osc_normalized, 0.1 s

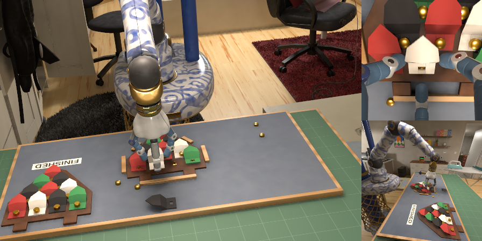R 535 -32 47, -13 1 -99, 48 88 -5, 47, tips 0 -31 147, 28 16 147, -26 15 147. Base. Camera 1541 -43 707, -87 7 -49, 12 99 -8

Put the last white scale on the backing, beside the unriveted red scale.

[0.000, 0.000, 0.000, 0.000, 0.000, 0.000, 0.36, 0.000, 0.000, 0.000, 0.012, 0.007, 0.002, 0.000, 0.000, 0.000, 0.000, 0.000, 0.000]
